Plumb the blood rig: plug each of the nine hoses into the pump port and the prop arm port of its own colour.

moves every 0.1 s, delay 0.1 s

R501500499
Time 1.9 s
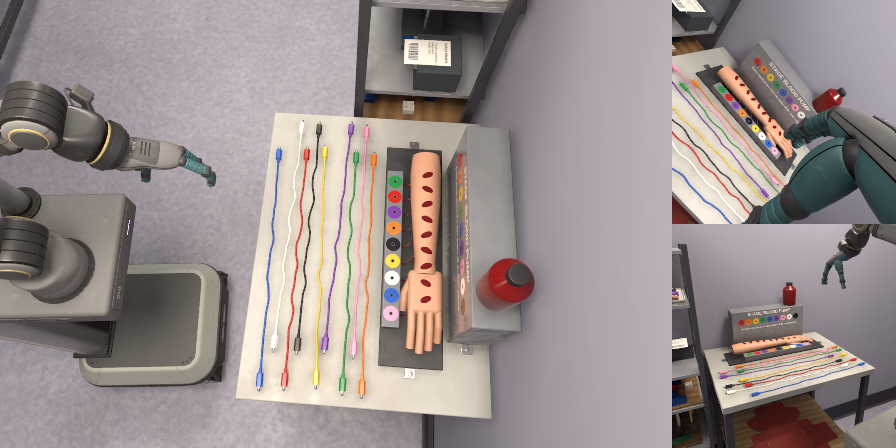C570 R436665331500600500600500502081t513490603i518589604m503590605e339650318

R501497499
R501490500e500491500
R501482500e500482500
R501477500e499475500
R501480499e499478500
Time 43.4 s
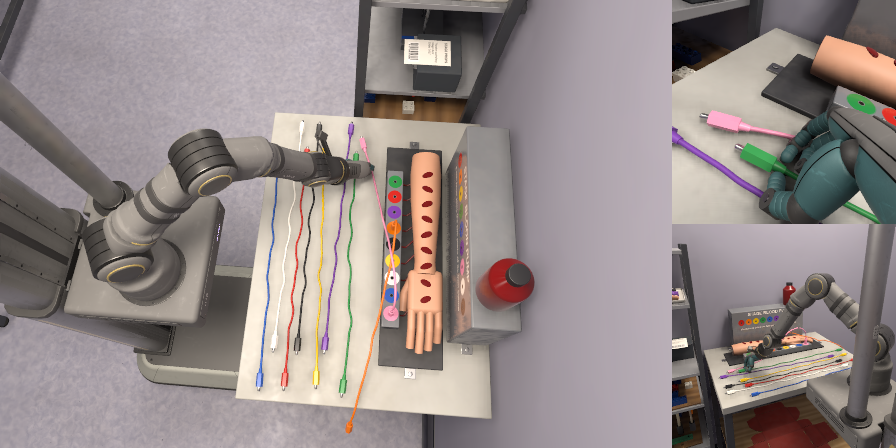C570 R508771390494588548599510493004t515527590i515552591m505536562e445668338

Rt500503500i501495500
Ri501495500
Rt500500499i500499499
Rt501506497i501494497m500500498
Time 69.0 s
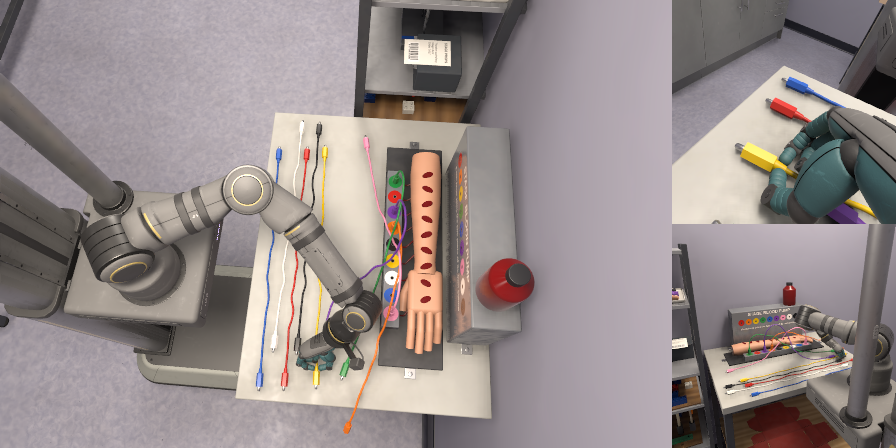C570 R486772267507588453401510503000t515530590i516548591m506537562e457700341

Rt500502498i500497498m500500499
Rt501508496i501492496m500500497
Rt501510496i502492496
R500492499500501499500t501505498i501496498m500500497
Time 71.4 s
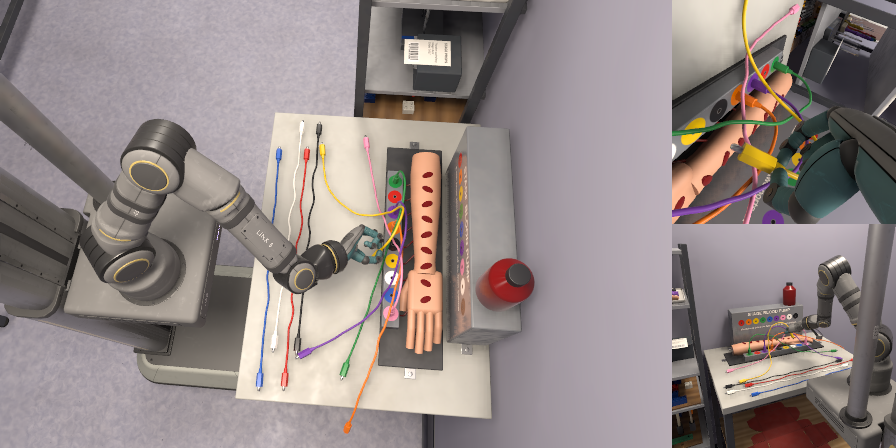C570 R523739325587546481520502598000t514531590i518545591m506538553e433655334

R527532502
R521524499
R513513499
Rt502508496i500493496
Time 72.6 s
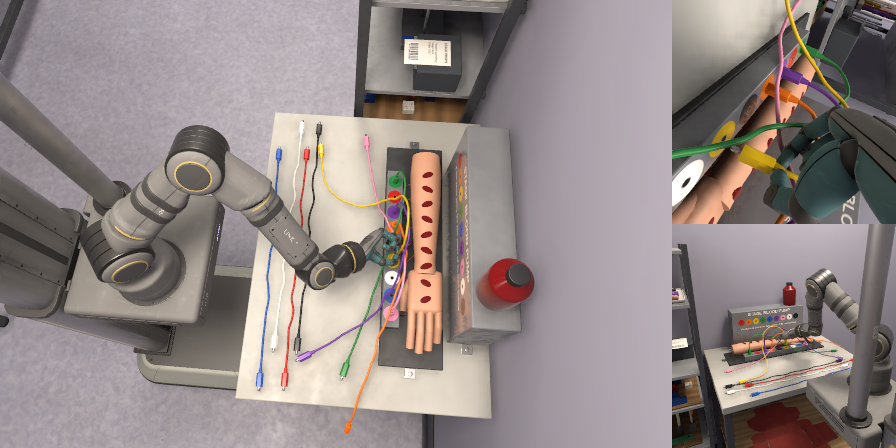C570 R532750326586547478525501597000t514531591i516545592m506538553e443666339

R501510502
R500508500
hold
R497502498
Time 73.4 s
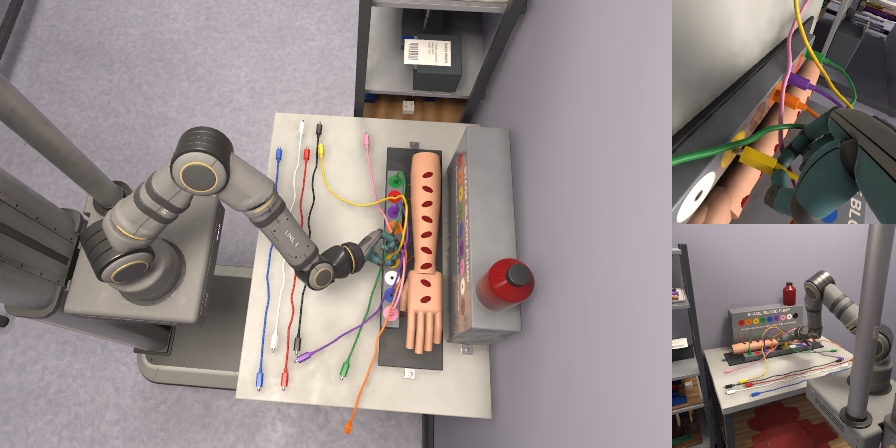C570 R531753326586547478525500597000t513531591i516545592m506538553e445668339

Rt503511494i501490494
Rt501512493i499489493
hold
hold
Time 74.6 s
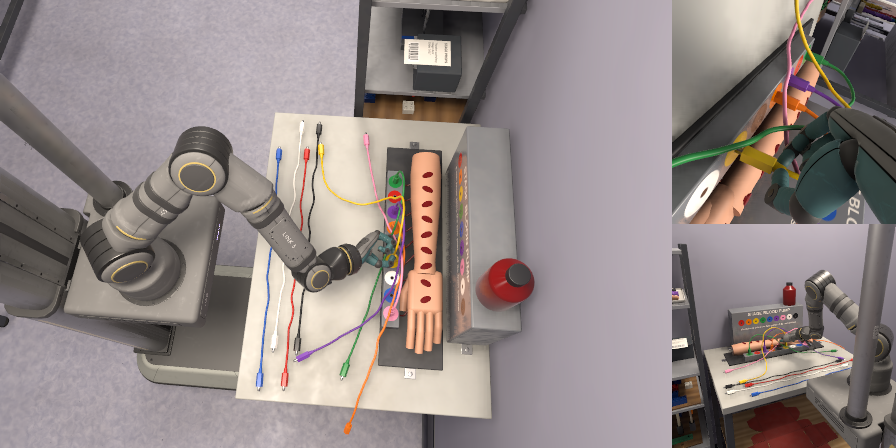C570 R530753326586547478525500597000t513531590i516546592m506538553e444668339

R499509496t506525481i506477480e504507503
R499511495e505509503
R500514494m500500499
R500514494i506476479
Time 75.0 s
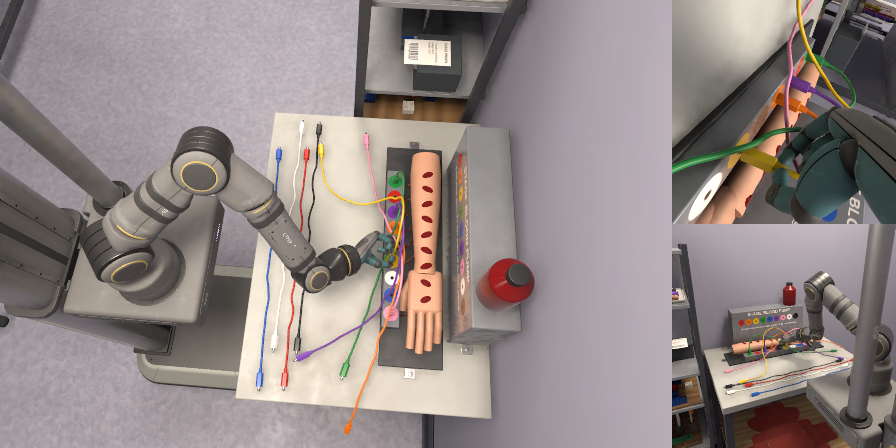C570 R529753326586546478524499597000t513532591i515547592m506538554e445669339

hold
hold
R499507497
R499505497
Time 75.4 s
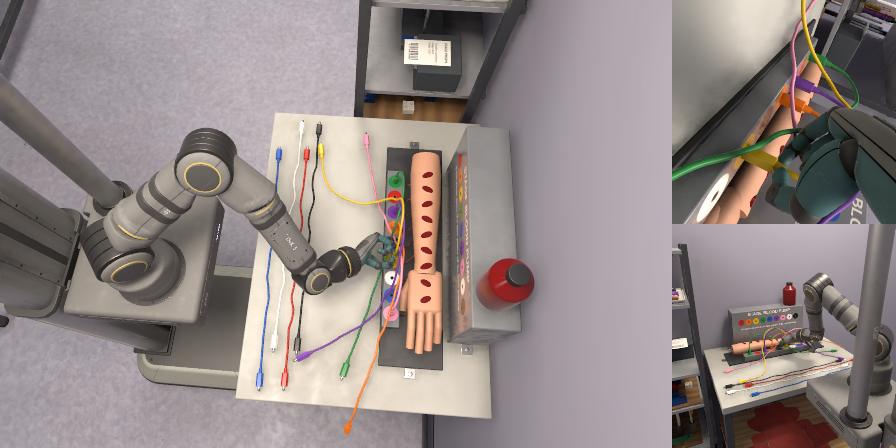C570 R530755325586546479524499597000t513533591i515547592m506538552e446670340

R499502498
R500500499
hold
R500499499
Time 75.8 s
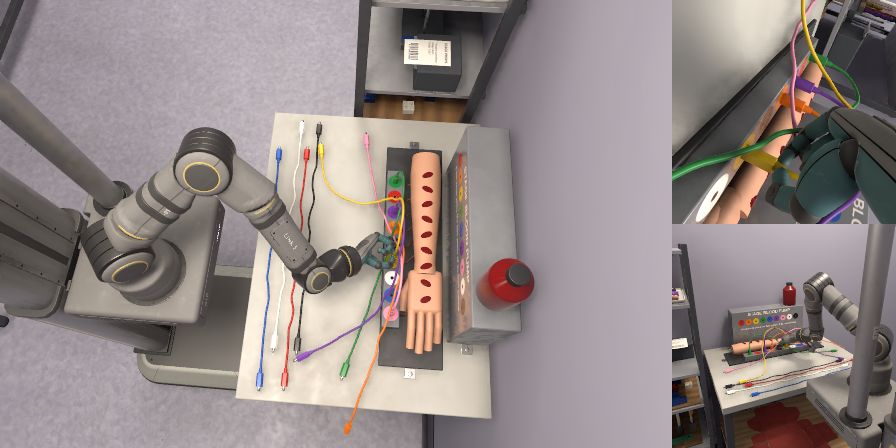C570 R530755325586547478525500597000t513532591i515547593m506538552e445670340

Rt506525480i506475478
hold
hold
Rt506523482i506477480m500500501
Rt503513491i503487490m500499504
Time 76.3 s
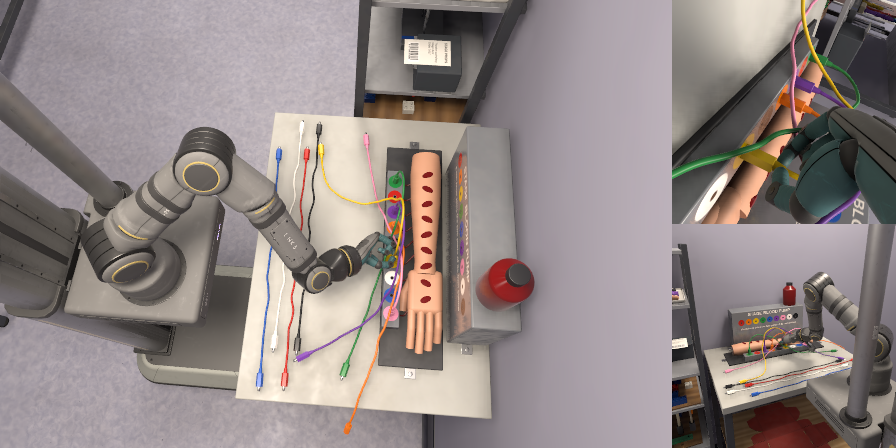C570 R530754325586547478525500597000t513533591i515547593m506538552e445669340

R499500499t501499498i500500497m500497507
Rt501493500i499506499m499499506
Rt501493500i499506499
Rt501494500i499506500m500501503
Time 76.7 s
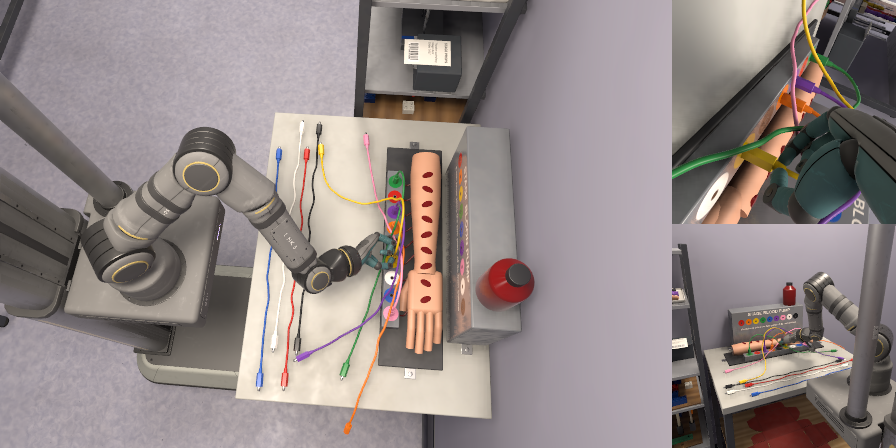C570 R530754325586547478525501597001t514530590i515550591m505536559e445669340

Rt500498500i500502500m500500502
Rm500500502
R495497501i500499500m500500502
R486492503
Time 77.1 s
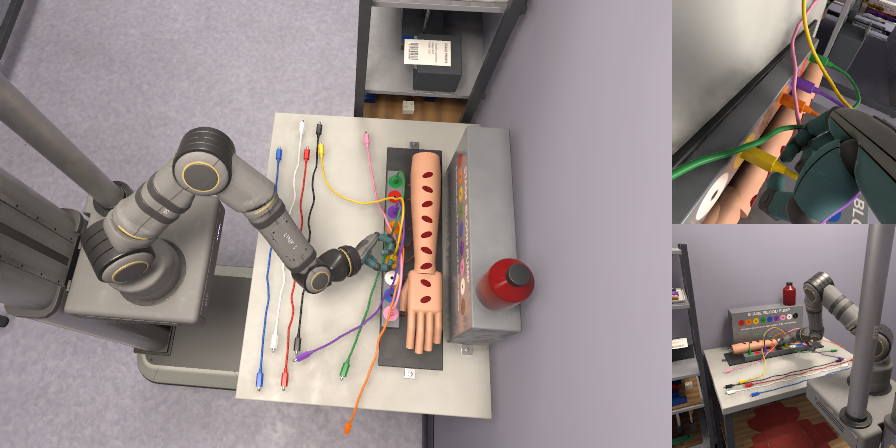C570 R530754325586547478525501597006t515526590i515553591m505536561e445669340

R480482507502501502500
R481471512505503505500
R484459522510508511500
R487449535516513517500
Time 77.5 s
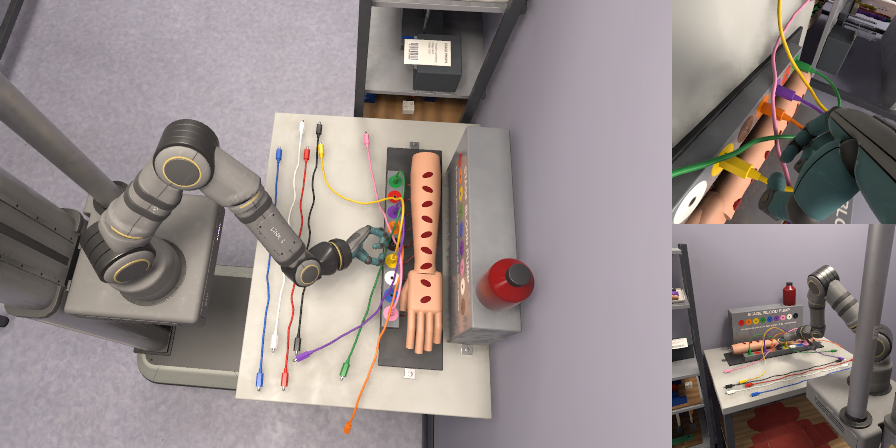C570 R524748328584550478527499596006t515526590i515553592m505536563e440663339

R486450550521520524500
R482461563526526530500
R479477572528531533500
R476490575529533533500
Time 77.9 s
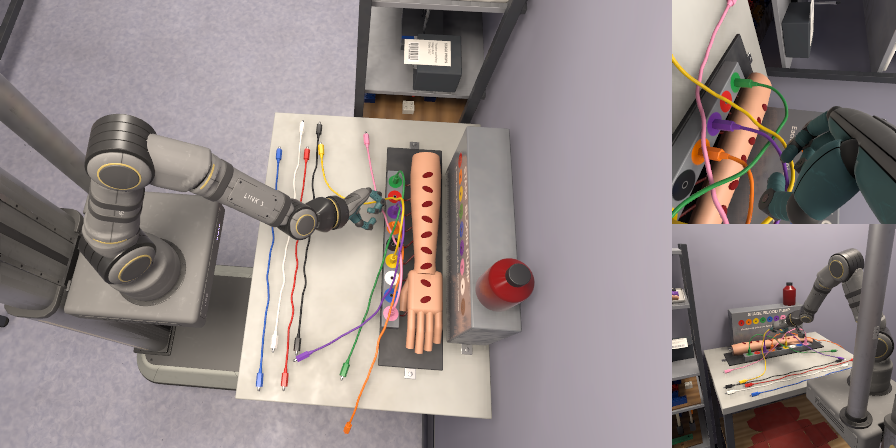C570 R518734345561576477550486586006t515526590i515553592m505536563e422649332

R474501575530535531500
R472511573531535528500
R469520571532535527500
R467525568533535526500
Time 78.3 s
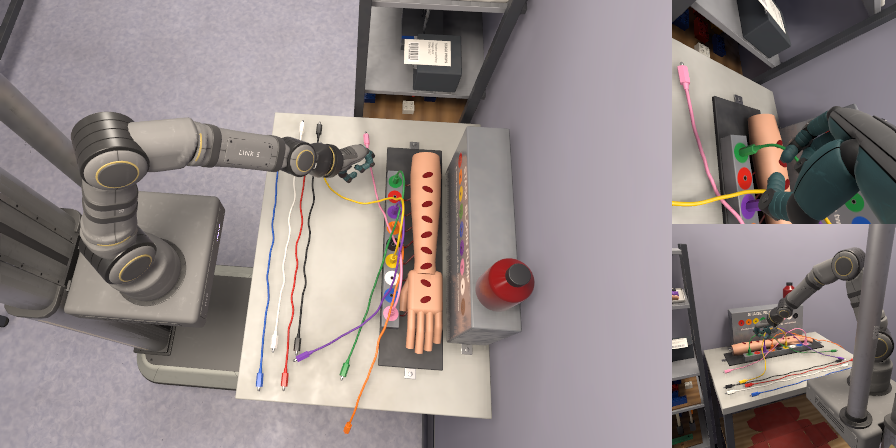C570 R509735370524597490583485554006t515526590i515553592m505536563e418648332

R464529564534535524500
R462535559534534522500
R462540554532530519500
R464545546528526516500
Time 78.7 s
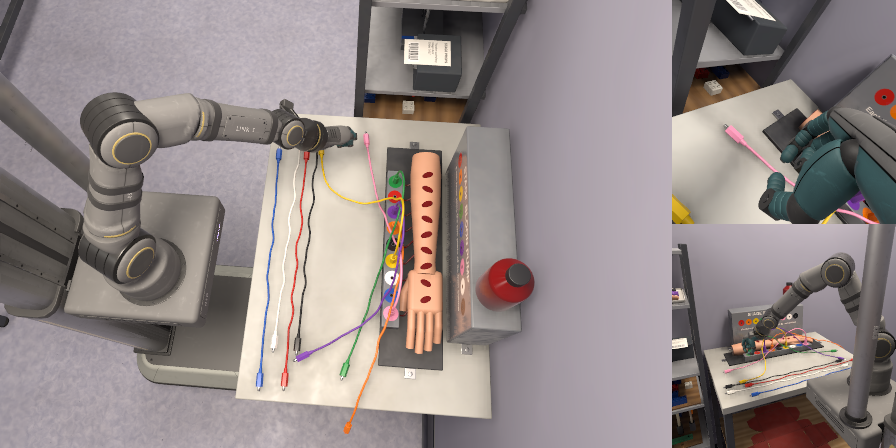C570 R496746393499597524599498513006t515526590i515553592m505536563e418652343

R472545538521519512500
R481542529513512508500
R490532520507505504500
R496519510503502501500
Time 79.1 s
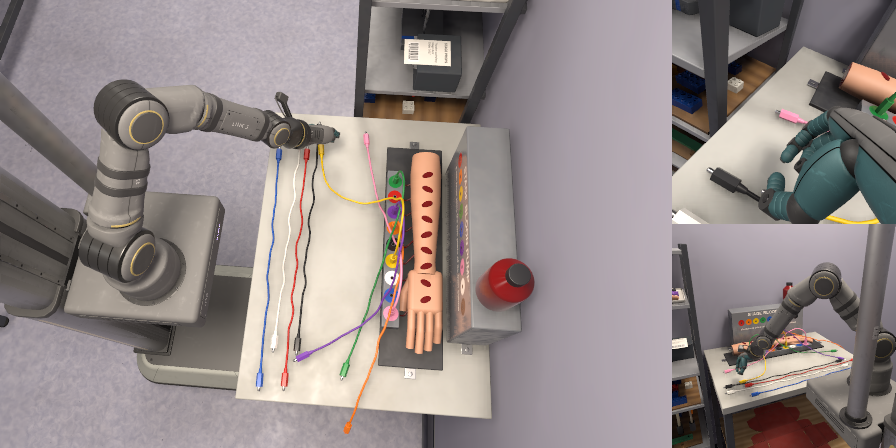C570 R487760407494588546599510492006t515526590i515553592m505536563e418659354

hold
hold
hold
R499508502
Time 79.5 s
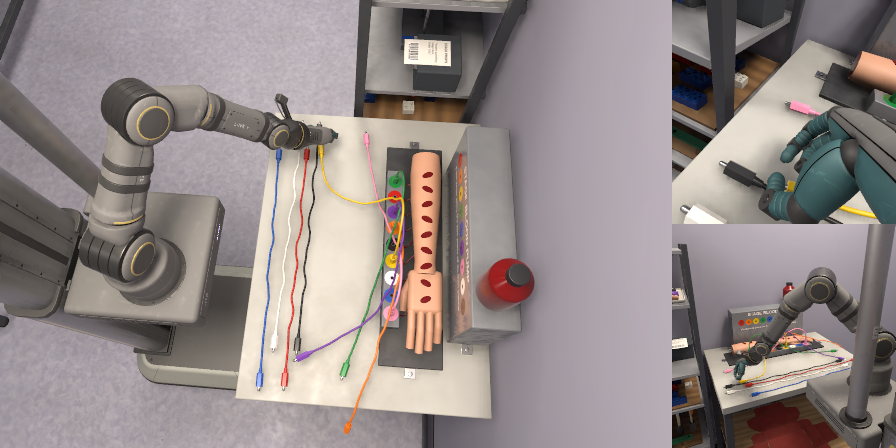C570 R486763409494588548599511492006t515526590i515553592m505536563e419662358

R497516505
R496520507
R497518506
R499513505
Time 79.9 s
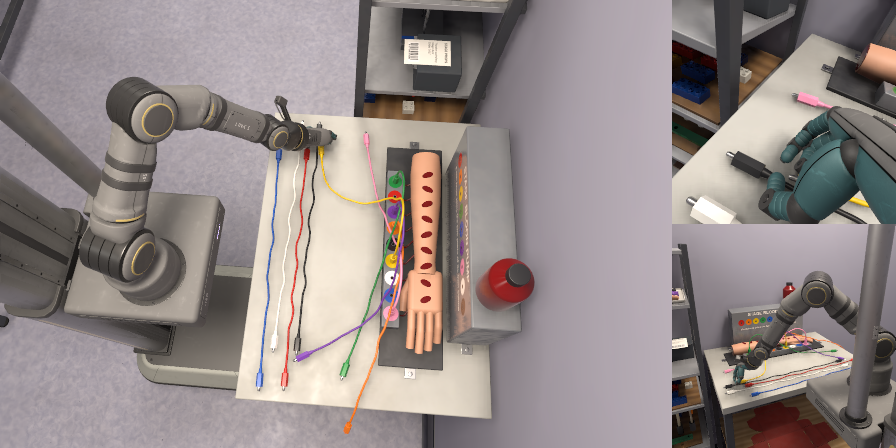C570 R485768410494588548599511492006t515526590i515553592m505536563e419665360

R499511504500499500500
R499507503
hold
R500502500500500500500
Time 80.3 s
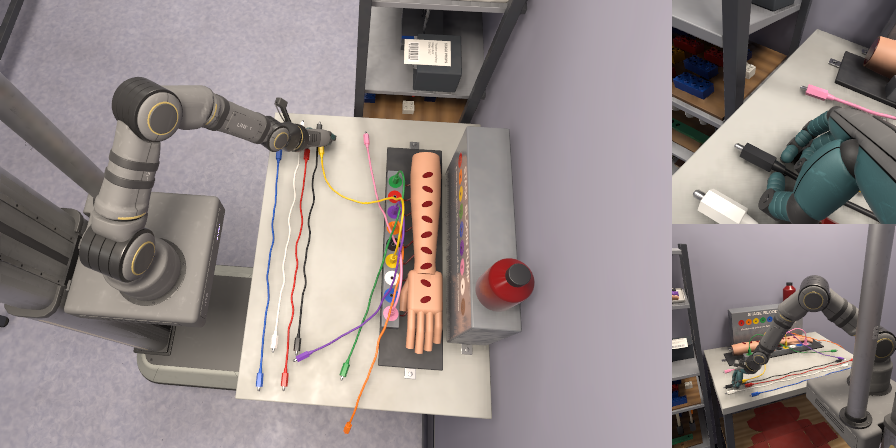C570 R485771412494588548599511492006t515526590i515552591m505536562e419668363

hold
Ri500500501
hold
Rt500504500i500496501
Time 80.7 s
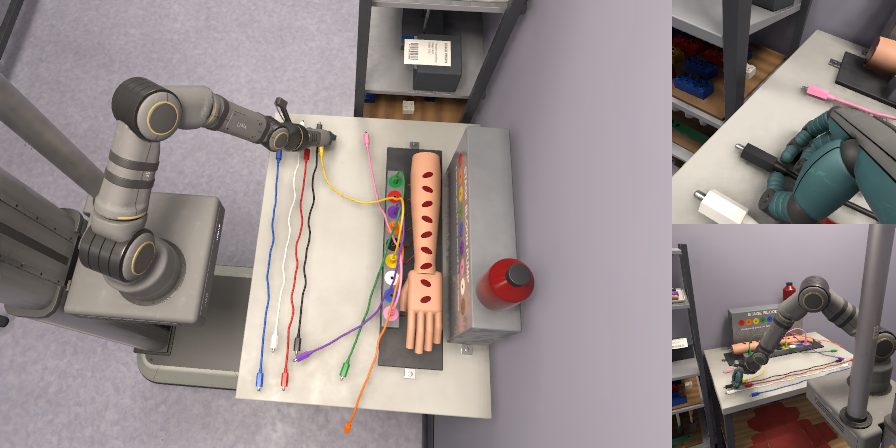C570 R485771412495588548599510492005t515526590i515552591m505536562e419668363

hold
Rt500504500i500496501
Rt500503500i500496501
Rt500498500i500496501
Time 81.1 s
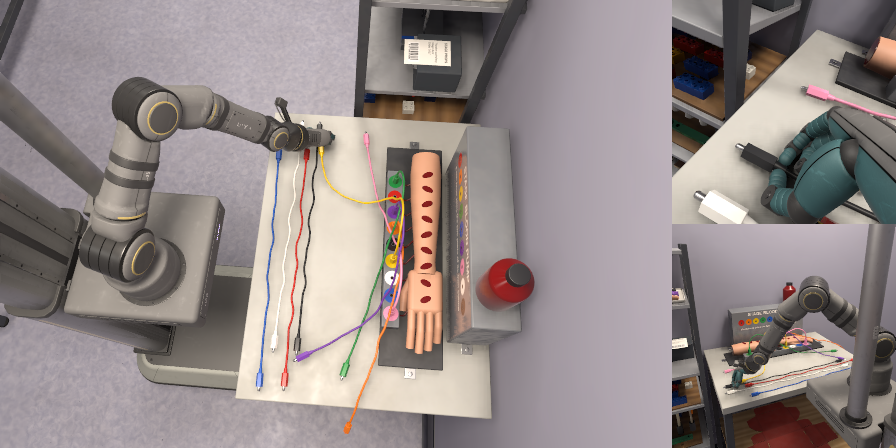C570 R485772412495588548599510492000t515530591i515548591m505536562e419668363

Rt500502498i500498498m500500499
Rt501508496i501493496m500500497
Rt502513494i502491494
R500492499499500500500m500500497
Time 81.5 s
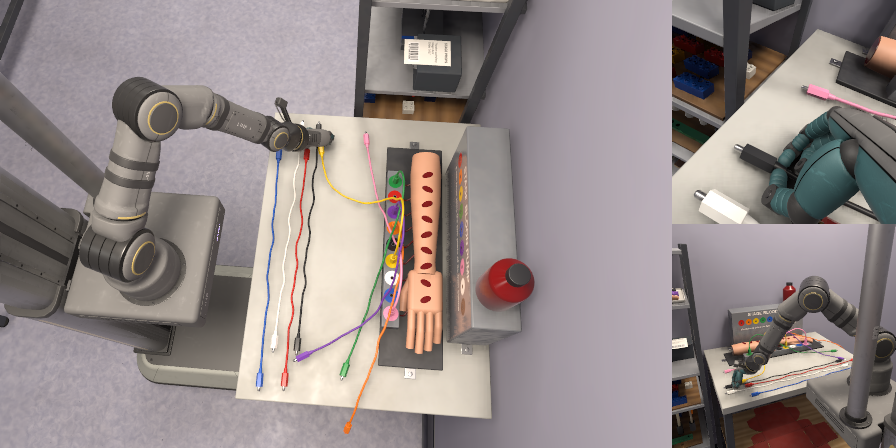C570 R485772412494588548599510492000t515530590i516545591m505536561e419668363

R500478499497500498500m500500497
R503461496495497495500t501509496i502492496
R507450490492491491500t501505498i501495498m500500497
R514444481488482486500t500504498i499496498
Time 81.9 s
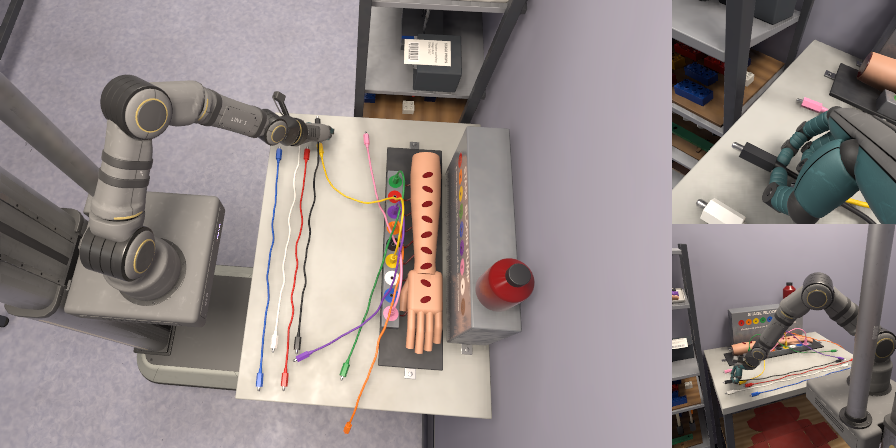C570 R485764412496590544600507494000t515531590i519545591m505536557e416665362

R522442471484472480500m500500497
R530443460482465475500t501505498i500495498
R535449451482462471500e512471449
R536456444482463469500t501506497i501494497m500501499e510478454
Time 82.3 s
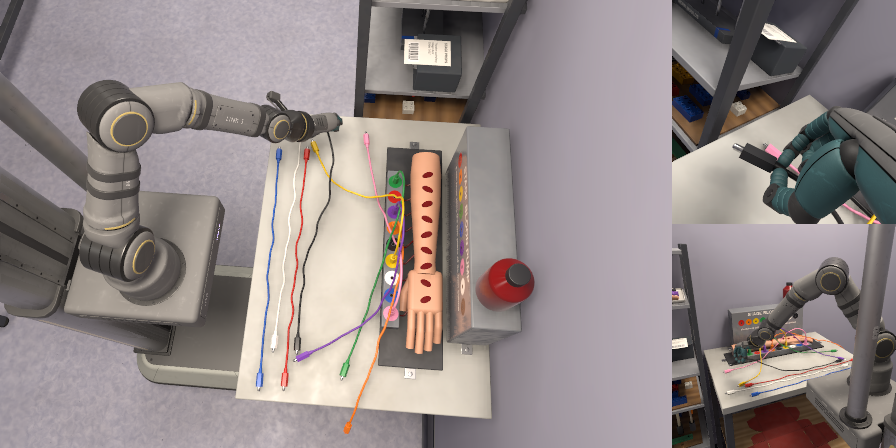C570 R493746402506596528596486525000t514531590i516546592m505536554e414655351

R534464440481466467500t501508496i501493496m500501499
R532473436480472468500t501509495i501492495
R530481431478478469500t502510495i502491495
R528489428474483470500t502511494i502490494
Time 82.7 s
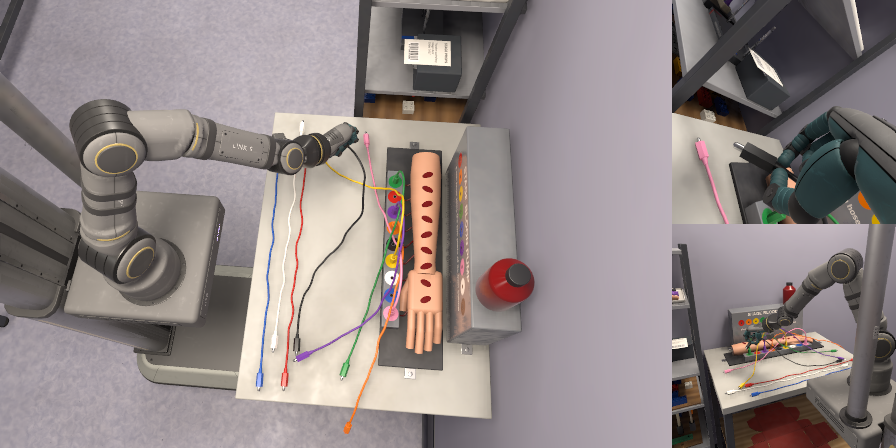C570 R505734381534593514570465563000t514531590i516545591m505537553e416649338

R525495426469485470500t501507496i501493496m500501499
R524502426465486469500t501505498i501495498
R525510427461486468500e516512519
R526518433461486470500e526523530
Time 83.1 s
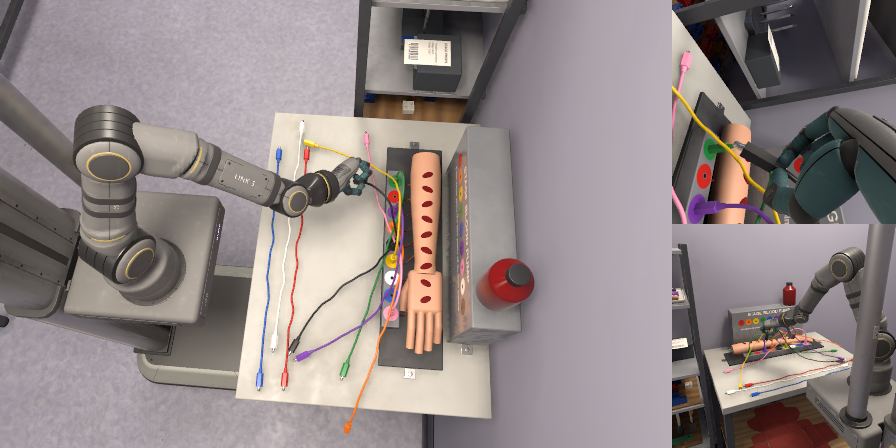C570 R514732357563577493545471585000t514531591i516545592m505538552e417648335

R528525443464487474500
R528530457473490481500
R528534473483493488500
R528534486
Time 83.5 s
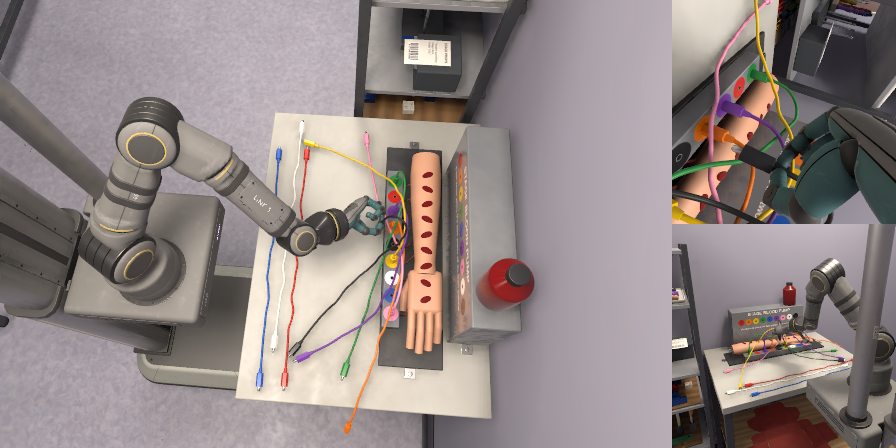C570 R524740338584551479527496596000t514530591i516545592m505538552e427657345

R527530494497499498500
R522522497
R513512498
hold
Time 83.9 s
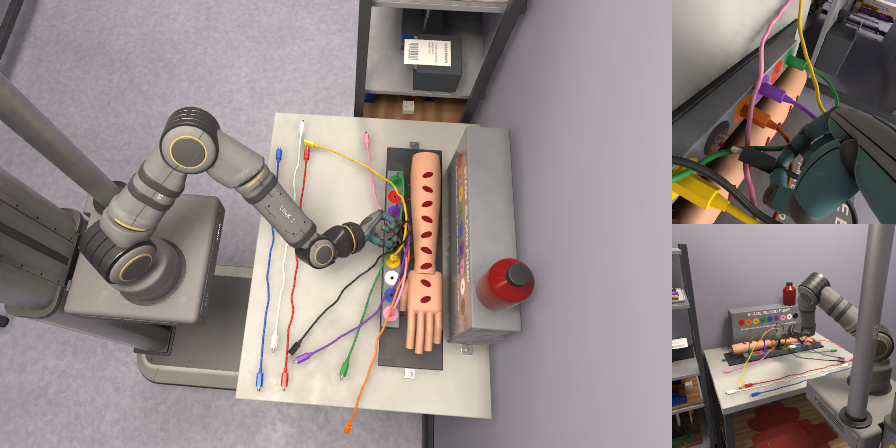C570 R532749336586547478525500597000t514530591i516545592m505538552e439669349

hold
Rt501507496i501494496
Rt501508496i501493496
Rt502509495i502492495
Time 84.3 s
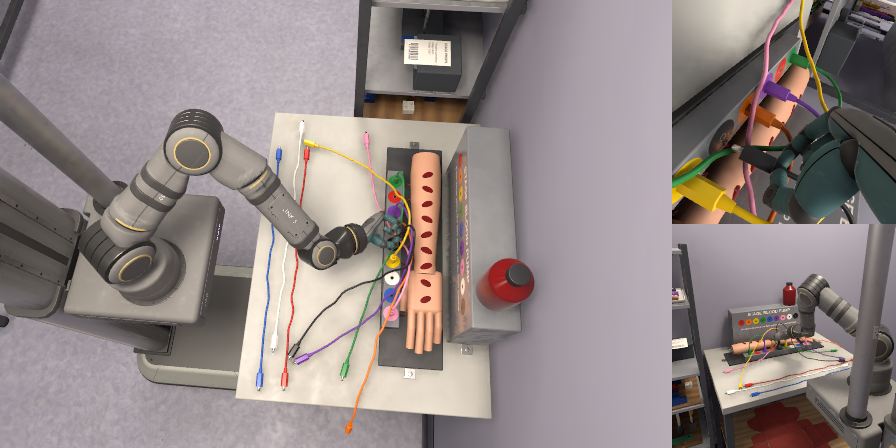C570 R533749336586547478525500597000t514530591i516545592m505538552e440670349

Rt502510495i502491495
Rt502511494i502490494
Rt502512494
hold
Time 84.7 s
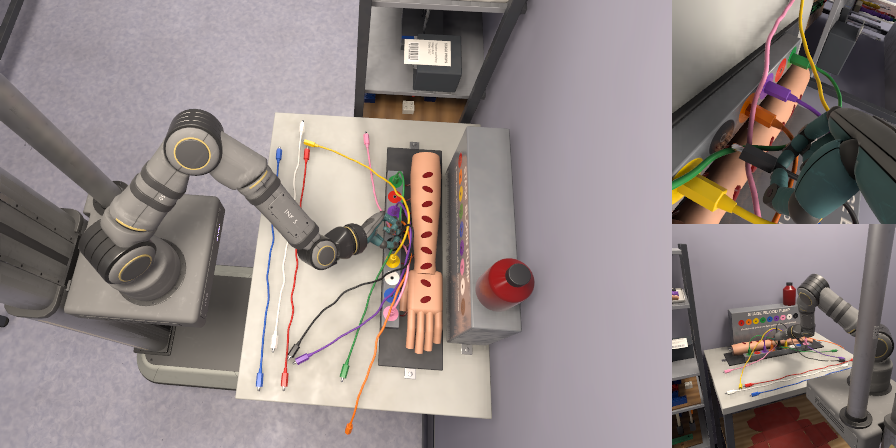C570 R533749336586547478525500597000t514531590i516545591m505538552e440670349

Rt502509496i502493496
R501500500501500500500t502505498i501496498
R501500500503498498500
R500501499506496496500t501507497i499494497
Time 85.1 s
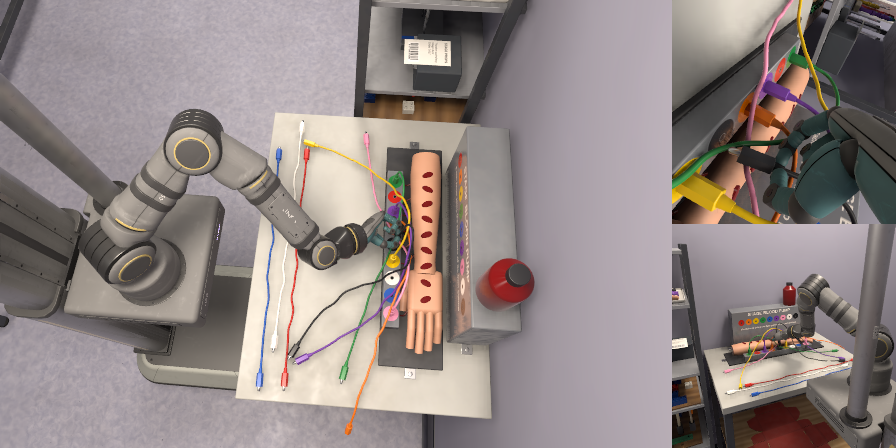C570 R533749336586547478525500597000t514531591i518545592m505538552e440670349

R500500499509495493500t501508496i500493496
R500500499510494492500t502509495i501492495
R500501499510494492500t502509496
R500501499508495494500t502506497i501495497
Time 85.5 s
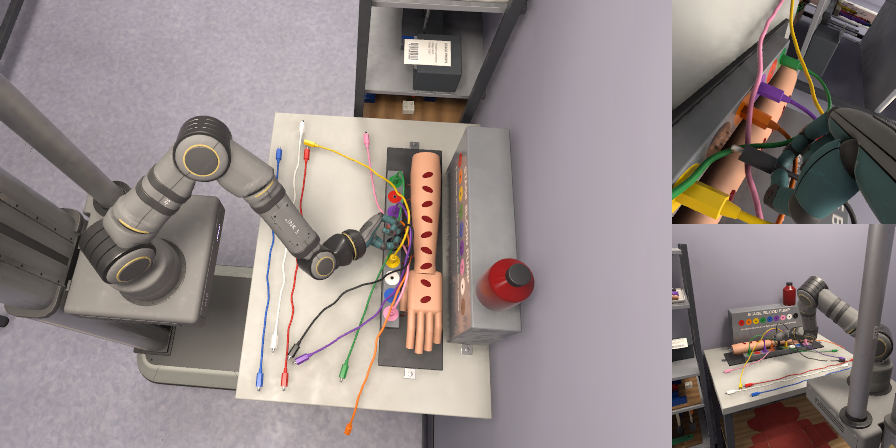C570 R533749336590542488519489598000t513531590i516545592m505538552e443672347

R500501500505497496500
hold
hold
hold
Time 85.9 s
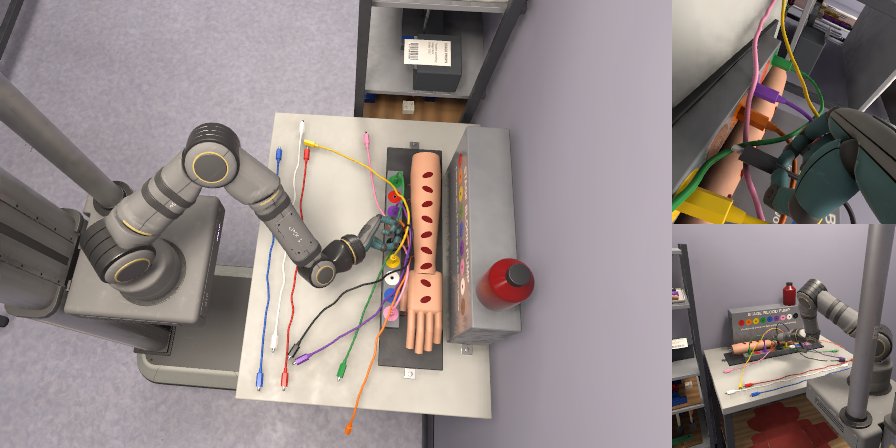C570 R533749336592539493515483597000t513531590i516545592m505538552e446675346

hold
hold
R500500499
hold
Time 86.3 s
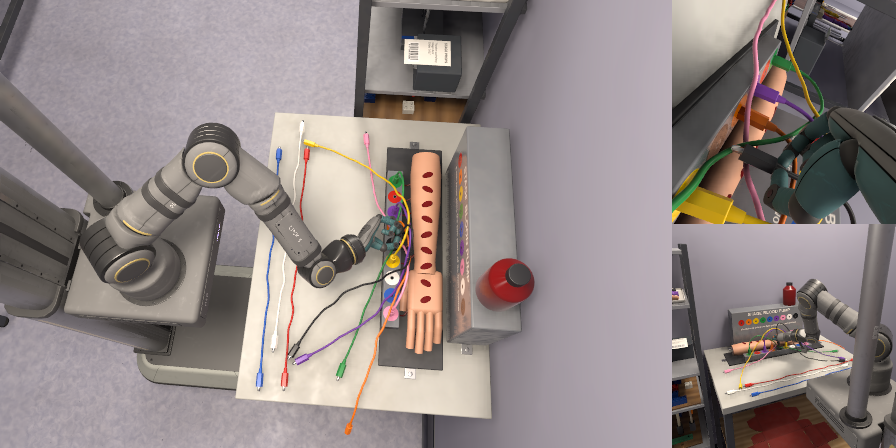C570 R533750336592538493515483597000t513531590i516545592m505538552e446675346

hold
R498503498500501495500
R497505498499502492500
R496507498499502492500
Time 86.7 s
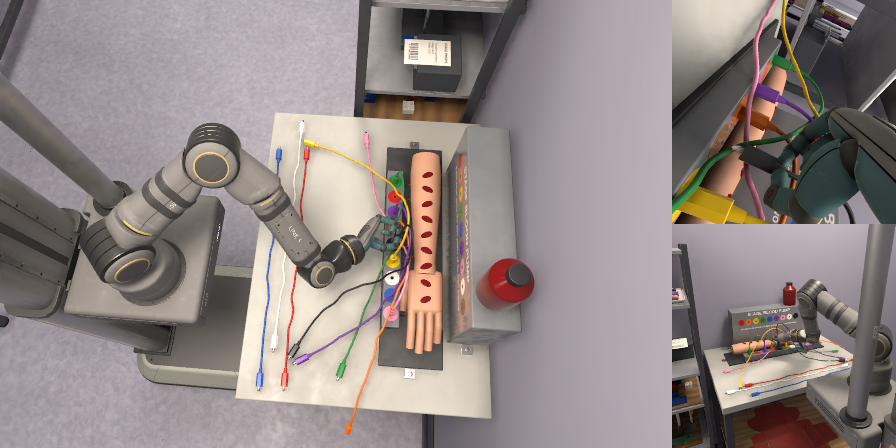C570 R532750336593536493515483597000t513531590i516545592m505538552e446675346

R498506499
R500506499500500498500
R501506499e503508503
hold
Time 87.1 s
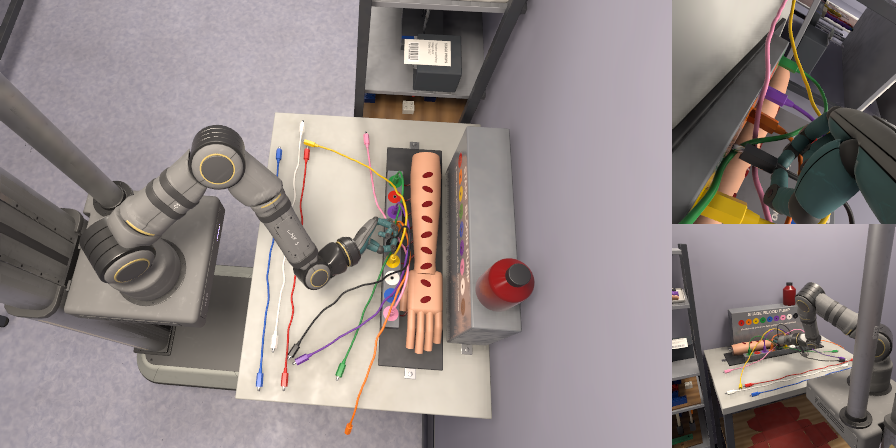C570 R532752336595531491515483597000t513531590i516545592m505538552e447678346

R500503500
R499503500498500503500t502507497i501493496
R498503499496499506500t503508496i502492495
R498503499494499508500t503509496i502491495
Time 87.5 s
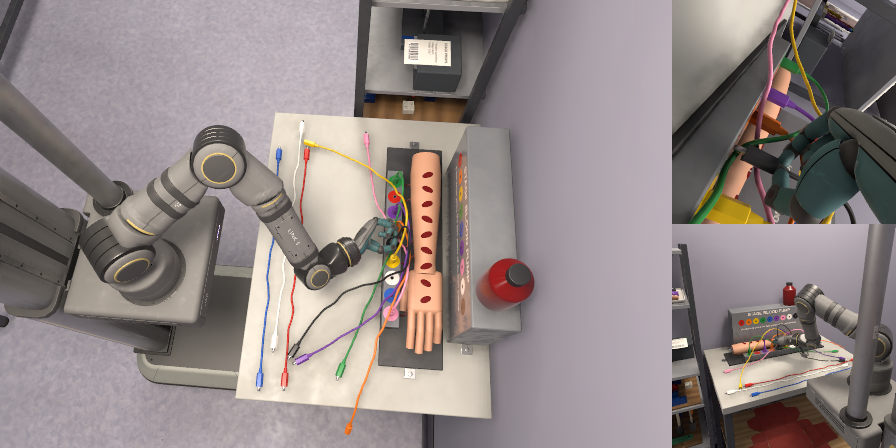C570 R532752336594532491515483597000t512531590i516546592m505538552e448679347

R498503498494499508500t504510495i502490494
R498504498495499506500t503511495i500489493
R499504497497500504500
hold
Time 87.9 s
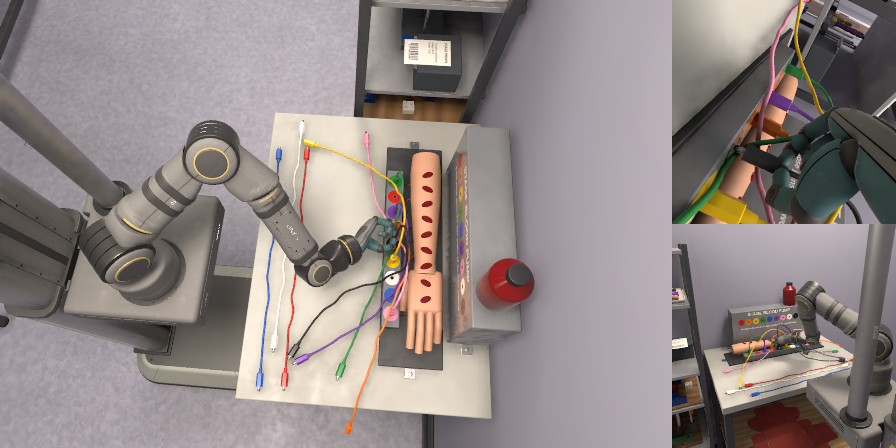C570 R531752336592538490514490598000t513532590i516546592m505538552e446676348

hold
hold
hold
R499499499
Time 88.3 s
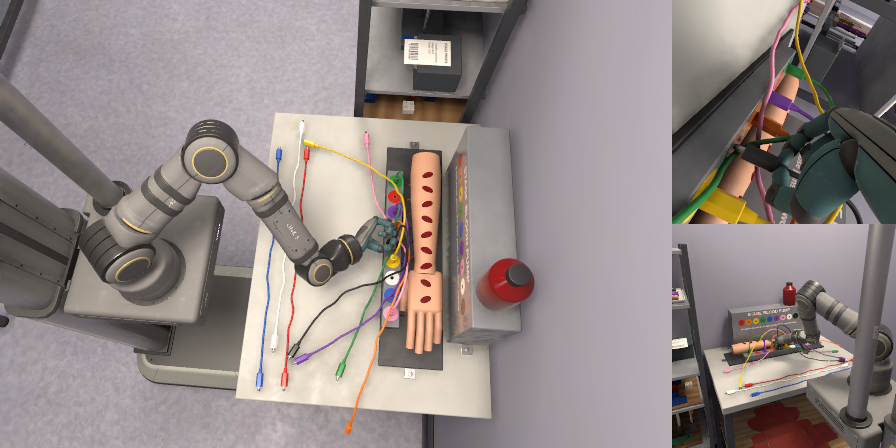C570 R531752336592539490515491598000t513532590i516546592m505538552e445676348

R499495499
R499494499
Rt502509495i501490494
R500497499t502506497i500493496
